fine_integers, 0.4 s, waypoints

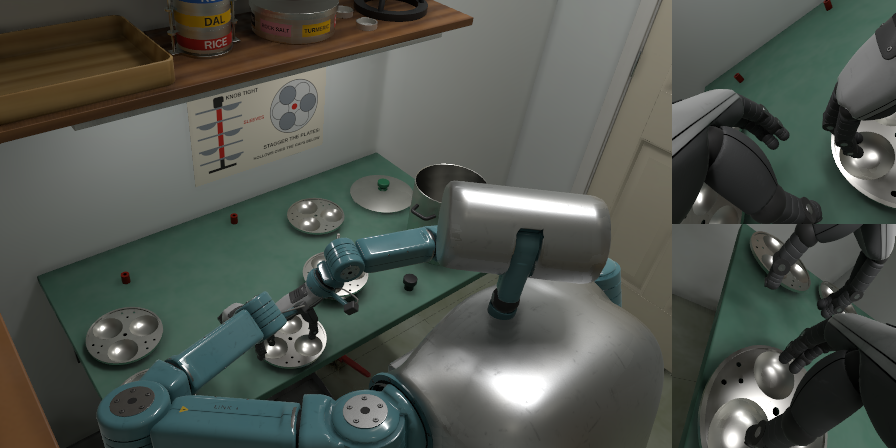R 501 66 49, 0 0 -100, 44 90 0, 71, tips 15 4 125, 21 90 125, 4 89 125. L 510 169 91, 2 -15 -99, -99 -11 0, 70, tips 15 -4 124, 21 -89 125, 4 -89 125. Base. Camera -206 562 1042, 60 -51 -62, -61 -79 6
50059,6598,4917,7164,30561,-67,7070,1522,408,12465,2095,9022,12549,397,8935,12547,50954,16857,9056,22658,-20220,1759,6963,1466,-448,12411,2080,-8908,12545,418,-8914,12507,0,0,0

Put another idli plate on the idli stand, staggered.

50164,6435,4982,7371,30540,-16,7080,1538,464,12463,2077,8983,12551,376,8997,12552,50878,16502,8800,22796,-20075,1764,6915,1484,-442,12408,2084,-8886,12546,422,-8935,12509,22,3,-1
